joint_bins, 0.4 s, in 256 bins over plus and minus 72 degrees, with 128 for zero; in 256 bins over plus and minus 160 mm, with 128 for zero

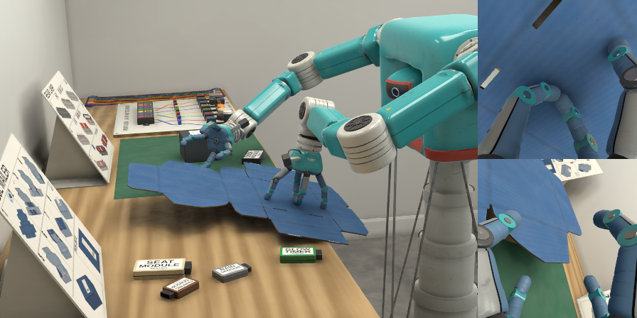R joints 54 54 -74 81 36 23 112, 610 -172 896, 60 79 -10, 79 -57 23, 96, tips 0 -55 123, 54 0 123, 0 54 123, -54 0 123. L joints 62 31 -70 111 -127 93 89, 407 80 820, 25 1 -97, 97 2 25, 123, tips 0 70 123, 5 0 121, 0 -67 124, -5 0 121. Torso joints 417. Base. Camera 713 1724 1372, -10 -96 -26, -99 12 -4

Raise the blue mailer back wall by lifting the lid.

131 124 124 123 126 133 131 194 128 128 128 128 128 128 128 128 128 128 128 128 128 128 128 128 128 128 127 253 128 134 126 128 128 128 128 127 127 128 128 128 128 128 128 128
